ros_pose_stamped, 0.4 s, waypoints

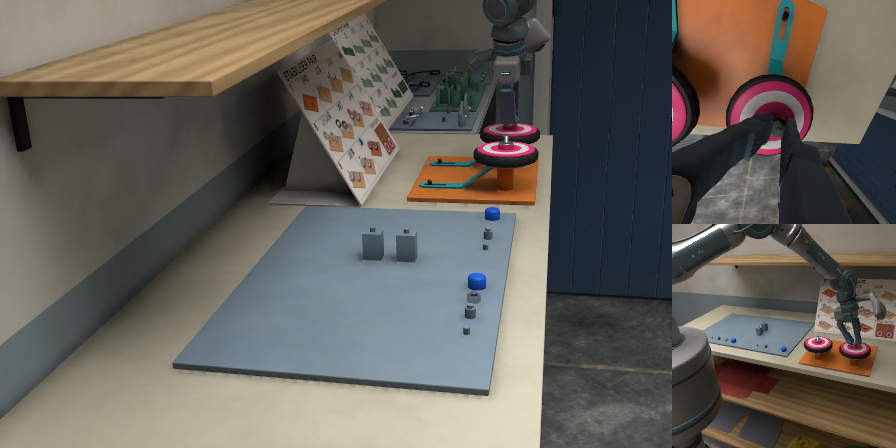R 246 -687 119, -12 -23 -97, -41 -88 25, 15. Base. Camera 818 1022 536, -10 -93 -34, -99 13 -5
pose: {position: {x: 0.2455, y: -0.6868, z: 0.1192}, orientation: {x: 0.968, y: -0.216, z: -0.032, w: 0.124}}
gripper: {position: 0.0148}
base: {forward: 0.0000, left: 0.0000, turn_left: 0.000}

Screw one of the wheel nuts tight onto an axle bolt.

pose: {position: {x: 0.2455, y: -0.6868, z: 0.1192}, orientation: {x: 0.970, y: -0.210, z: -0.033, w: 0.122}}
gripper: {position: 0.0298}
base: {forward: 0.0001, left: 0.0002, turn_left: 0.000}
